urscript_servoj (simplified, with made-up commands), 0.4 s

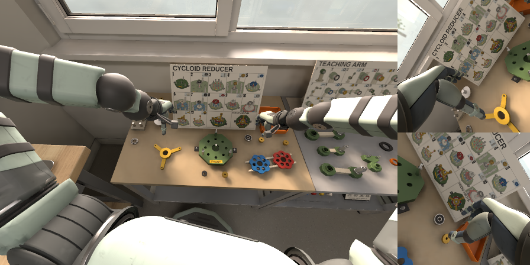R joints 132 24 18 108 6 4 -41, 541 -166 110, 0 0 -100, 89 46 0, 30, tips 13 10 104, 13 68 105, 5 37 62, -9 34 56. L joints 150 41 44 139 57 10 -2, 425 193 210, 0 0 -100, -100 0 0, 81, tips 13 10 103, 18 -89 104, 3 -89 105, -11 -90 102. Torso joints 646. Base. Head 12 56. Camera 123 15 636, 54 12 -83, 21 -98 0
right: servoj([2.2979, 0.4113, 0.3205, 1.8821, 0.1116, 0.0768, -0.7214])
right: rq_move(159)
right: set_thumb([0.013, 0.010, 0.104])
right: set_index([0.013, 0.068, 0.105])
right: set_middle([0.005, 0.037, 0.062])
right: set_ring([-0.009, 0.034, 0.056])
left: servoj([2.6236, 0.7106, 0.7660, 2.4247, 0.9871, 0.1690, -0.0328])
left: rq_move(0)
left: set_thumb([0.013, 0.010, 0.103])
left: set_index([0.018, -0.089, 0.104])
left: set_middle([0.003, -0.089, 0.105])
left: set_ring([-0.011, -0.090, 0.102])
set_torso([0.646])
set_base([0.000, 0.000, 0.0000])
set_head([0.2130, 0.9812])

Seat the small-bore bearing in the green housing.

right: servoj([2.1331, 0.3986, 0.3000, 1.7200, -0.0820, -0.0695, -1.0184])
right: rq_move(166)
right: set_thumb([0.013, 0.011, 0.104])
right: set_index([0.012, 0.067, 0.105])
right: set_middle([0.006, 0.037, 0.063])
right: set_ring([-0.009, 0.034, 0.055])
